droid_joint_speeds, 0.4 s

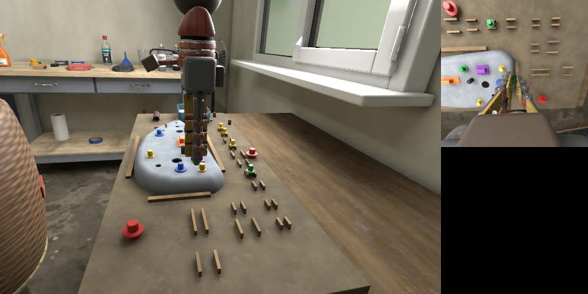R joints 24 9 40 100 0 30 -1, 472 -196 127, 1 0 -100, -39 -92 0, 10. Torso joints 270. Base. Camera 236 -586 326, 56 73 -39, 81 -59 5

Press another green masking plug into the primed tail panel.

[-0.36, -0.22, 0.15, 0.34, 0.01, -0.27, 0.36, 1.00, 0.000, 0.000, 0.000, 0.000]
